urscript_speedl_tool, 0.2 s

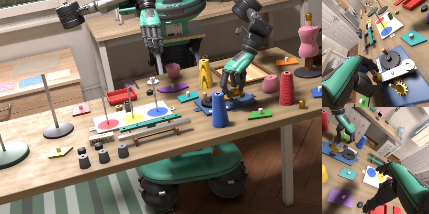R -78 466 1550, -1 100 -1, 11 -1 -99, 96, tips 15 -12 123, 21 106 124, 4 106 125, -13 107 122, -28 104 102. L 170 604 1363, -1 100 -1, 90 1 43, 32, tips 15 -23 124, 24 -70 125, 7 -70 125, -10 -40 63, -22 -40 55. Camera 671, -6 42 91, 99 14 0

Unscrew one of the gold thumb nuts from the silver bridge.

speedl(in_tool([0.000, 0.000, 0.000, 0.00, 0.00, 0.00]), a=5) # right
rq_move(0) # right
set_thumb([0.000, 0.000, 0.000]) # right
set_index([0.000, 0.000, 0.000]) # right
set_middle([0.000, 0.000, 0.000]) # right
set_ring([0.000, 0.000, 0.000]) # right
set_little([0.000, 0.000, 0.000]) # right
speedl(in_tool([0.000, 0.000, 0.000, 0.00, 0.00, 0.00]), a=5) # left
rq_move(189) # left
set_thumb([0.000, -0.016, -0.001]) # left
set_index([0.000, 0.019, 0.000]) # left
set_middle([0.000, 0.021, 0.000]) # left
set_ring([0.000, 0.000, 0.012]) # left
set_little([0.007, 0.005, 0.022]) # left
